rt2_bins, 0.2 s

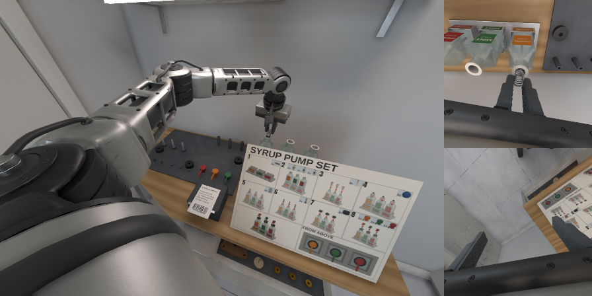R 371 -284 433, 0 0 -100, 0 100 0, 110. L 602 278 223, 29 5 -96, -17 99 0, 15. Base. Head 44 40. Camera 101 60 548, 55 54 -64, 70 -71 0

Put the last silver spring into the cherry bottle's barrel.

0 128 128 128 128 128 128 0 144 93 128 128 128 111 232 128 128 128 128 128
